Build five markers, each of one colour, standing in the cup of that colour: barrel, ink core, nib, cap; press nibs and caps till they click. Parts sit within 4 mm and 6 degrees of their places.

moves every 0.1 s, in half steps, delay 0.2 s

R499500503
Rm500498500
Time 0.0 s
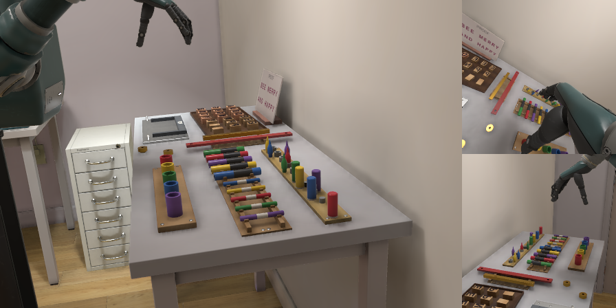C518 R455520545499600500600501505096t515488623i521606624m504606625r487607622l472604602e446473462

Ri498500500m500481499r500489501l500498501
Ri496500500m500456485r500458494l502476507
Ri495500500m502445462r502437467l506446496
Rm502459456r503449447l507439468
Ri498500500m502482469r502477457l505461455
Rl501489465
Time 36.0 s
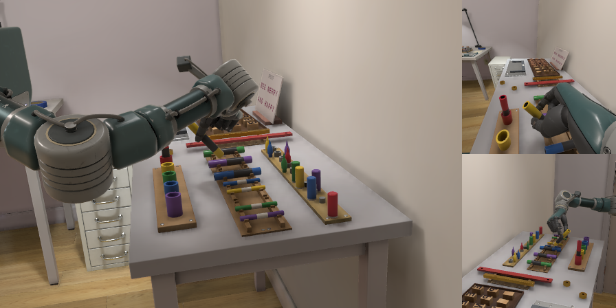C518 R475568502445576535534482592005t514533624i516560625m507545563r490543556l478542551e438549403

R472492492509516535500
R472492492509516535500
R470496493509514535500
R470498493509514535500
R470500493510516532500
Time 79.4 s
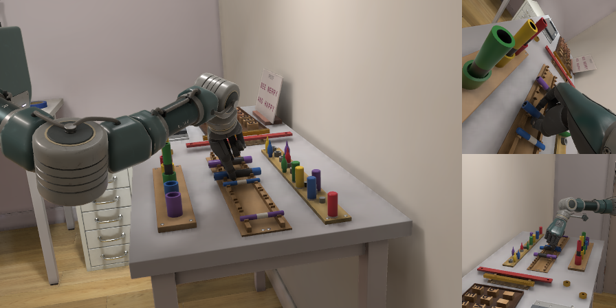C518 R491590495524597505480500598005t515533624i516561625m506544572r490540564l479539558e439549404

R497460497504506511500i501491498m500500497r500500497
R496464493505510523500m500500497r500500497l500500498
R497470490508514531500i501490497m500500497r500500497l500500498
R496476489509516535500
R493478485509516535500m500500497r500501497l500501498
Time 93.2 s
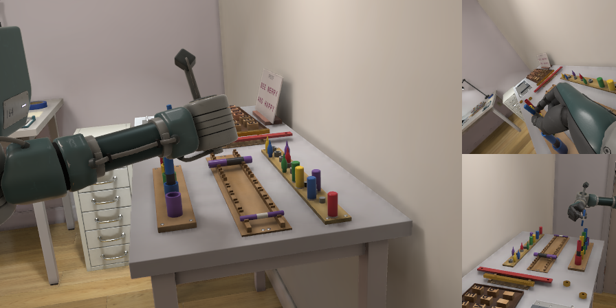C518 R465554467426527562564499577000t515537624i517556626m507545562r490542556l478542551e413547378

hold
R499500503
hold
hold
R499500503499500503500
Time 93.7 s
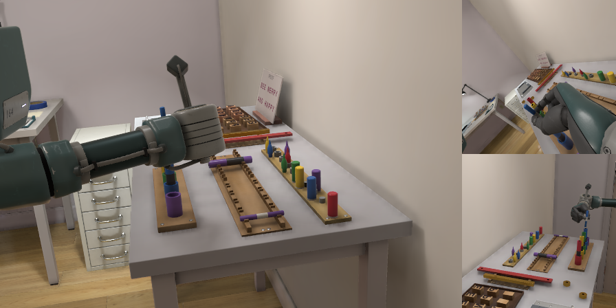C518 R463555467427525563565500576000t515537624i517556626m507545562r490542556l478542551e412547377

hold
R499500503499500503500t503509497r500501500
R496500501
R496500501499500503500
R497500503497500503500
R499502503497500503500
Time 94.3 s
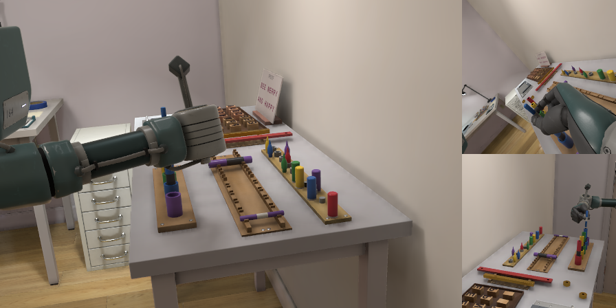C518 R463555466426524563565502576000t516537624i517556626m507545562r490543556l478542551e412547377

R499502503
R499502503499500503500
R499504503497500503500
R499506503
R497510503
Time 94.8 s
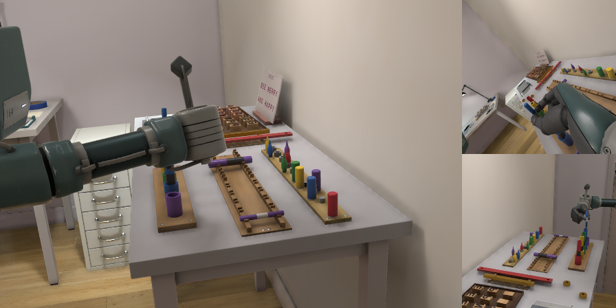C518 R463556467425523562565505576000t516537624i517556626m507545562r490543556l478542551e412547377

R496510501
R498510501
R498510501
R499498503t499509497
hold
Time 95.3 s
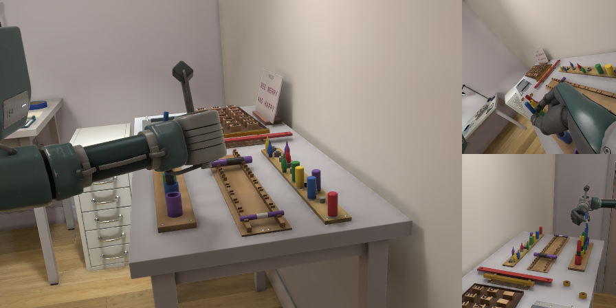C518 R463558467425523562565506576000t518537624i517556626m507545562r490543556l478542551e412547378

hold
hold
hold
hold
R497494503t498508498i501489496
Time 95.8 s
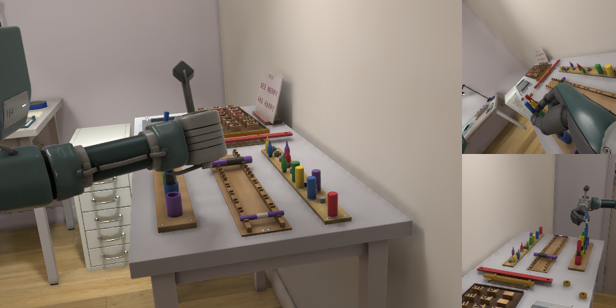C518 R463558467425523562565506576000t517537624i517557626m507545562r490543556l478542551e412547378

R497488503
R499484503
R498486501
hold
hold
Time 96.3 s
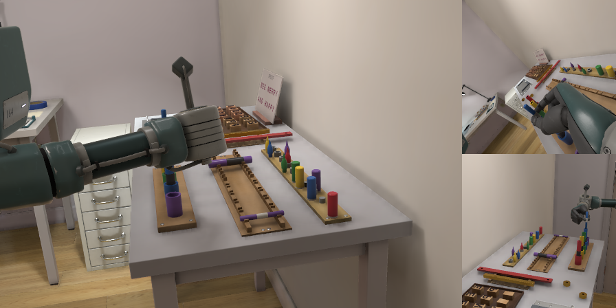C518 R463555467425524562565506576000t515537624i516556625m507545562r490543556l478542551e413547378

hold
hold
hold
R499500503498500501500
R499502503496500499500
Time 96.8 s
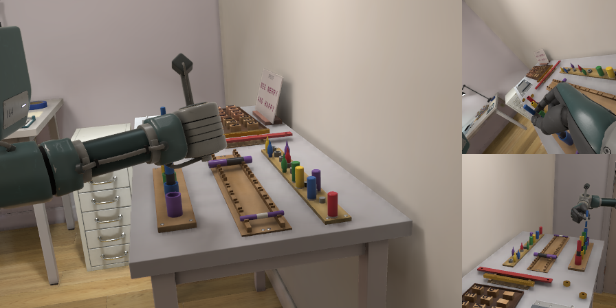C518 R463555467425524562565506576000t515537624i516556625m507545562r490543556l478542551e412547377

R497504503
R497506503497500499500
R499510503
R499510503
R499510503
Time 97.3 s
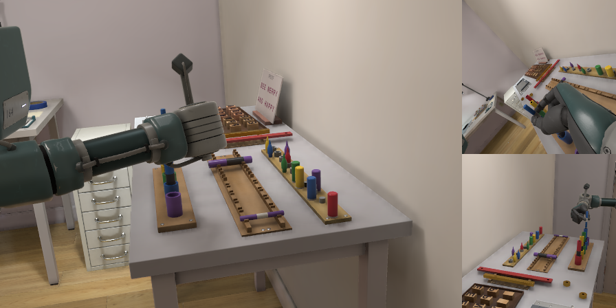C518 R463556467425525561565508576000t515537624i516556625m507545562r490543556l478542551e413547378

R498510501
R496510501
R497510503
R499510503
R499510503
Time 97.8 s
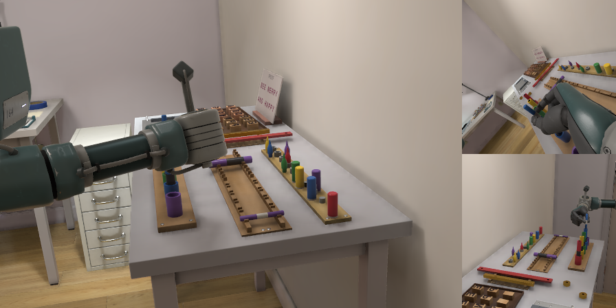C518 R463559467425525561565508576000t515537624i516556625m507545562r490543556l478542551e412548378

R498510501
R498510501
R498510501
R499510503
R499510503t500506498i501494498
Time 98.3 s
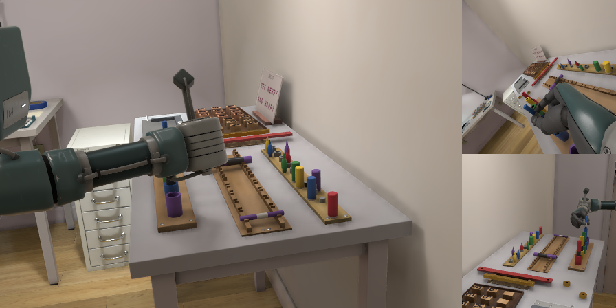C518 R463562467425525561565508576000t515537624i516556625m507545562r490543556l478542551e412549378

R499510503t500501500i500499500
R496506501t500499500i500501500
R496502501t500498500i500501500
Rt500498500i500502500
R499500503t500497500i500503500
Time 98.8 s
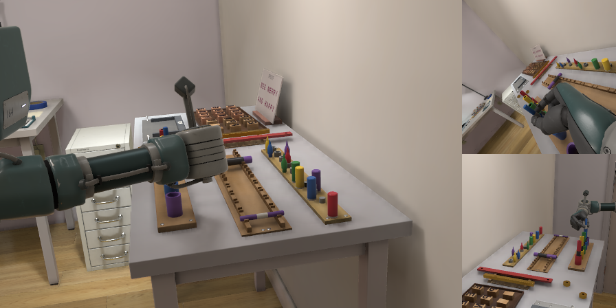C518 R463565467425525561565508576001t515535625i516558626m507545562r490543556l478542551e412550378

Rt500496500i499505500m500499503r500499502l500499502
Rm500499504r501497504l500499503
Rm500499508r500498506l501498506
Rm500500505r500499504l500499503
R498494501t500498500i500502500l501498503
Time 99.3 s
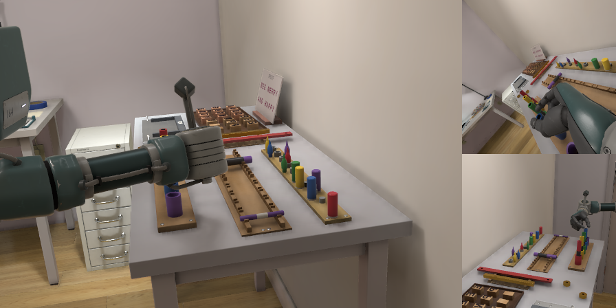C518 R463565467425525561565508576007t515531625i515562626m507544565r490541558l478541552e412550379

R501480497t500495500i500504500m500500502r500500502l501499503
R508468498499498498500t500496500l501499503
R510468505496494487500m499500502r500500502
R511476515494488475500m499500502r500500502l500500501
R512486524492484467500m500500502r500500502l500500501e536490520
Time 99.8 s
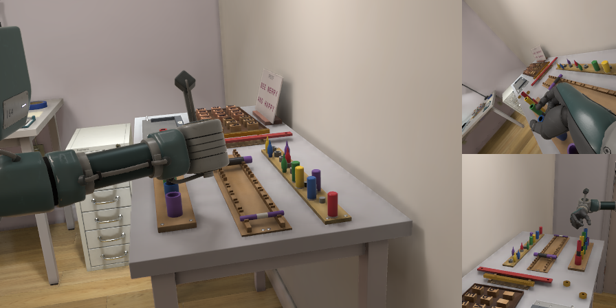C518 R465561466425527561564507576013t515527624i515567626m507543571r490540564l479539558e414548379

R511494528491482465500m500500502e536490522
R511498534493482464500
R512502538493484464500
R514504544491484465500
R515506546491484465500
